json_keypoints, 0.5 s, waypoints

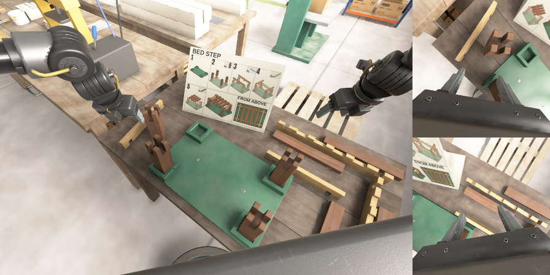R 475 -488 257, 34 -3 -94, -9 -100 0, 72. L 599 168 222, 29 -7 -95, -25 -97 0, 72. Base. Head -10 53. Camera 123 -13 698, 59 -10 -80, -17 -98 0
{"right": {"points": [434.0, -484.4, 369.8, 479.3, -442.6, 257.0, 471.0, -534.1, 257.3]}, "left": {"points": [563.9, 177.2, 336.1, 587.6, 123.8, 221.6, 610.3, 212.9, 221.6]}, "base": [0.0, 0.0, 0.000], "head": [-0.175, 0.926]}

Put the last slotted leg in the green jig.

{"right": {"points": [433.6, -484.2, 369.7, 478.9, -442.3, 257.0, 470.7, -533.9, 257.2]}, "left": {"points": [587.4, 195.8, 329.9, 619.9, 146.4, 215.8, 627.9, 237.9, 215.5]}}
